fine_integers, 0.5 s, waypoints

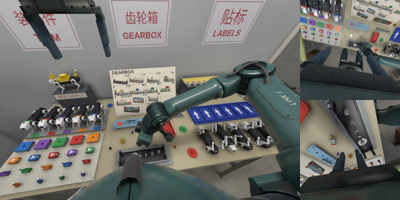R 338 1 96, 10 31 -94, -95 32 0, 31. L 399 119 462, 0 0 -100, 0 -100 0, 110. Base. Head -8 42. Camera 112 -12 540, 74 -10 -67, -14 -99 0
33795,108,9578,-16589,23258,2870,3143,39909,11915,46175,-31411,-19,-18,11000,0,0,0,-1391,7314

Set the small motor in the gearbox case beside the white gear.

38862,-3349,5975,-13295,28346,10,3143,39957,11927,46223,-31416,-16,-13,11000,-3,0,-1,-1396,7293
